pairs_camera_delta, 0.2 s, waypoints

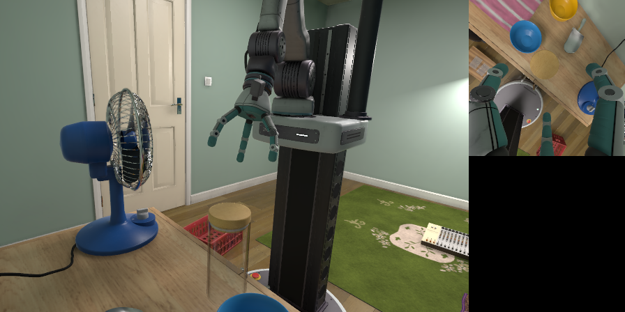R 15 -8 514, -24 96 -17, -85 -12 51, 116, tips 0 -64 123, 56 32 123, -56 32 123. Camera 402, 4 -97 -23

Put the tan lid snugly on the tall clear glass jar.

position x=+4 y=-10 z=+6 rotation rx=-2.6 ry=-0.4 rz=+1.3 thumb thumb_x=+0 thumb_y=+0 thumb_z=+0 index index_x=+1 index_y=+1 index_z=+0 middle middle_x=+0 middle_y=+0 middle_z=+0
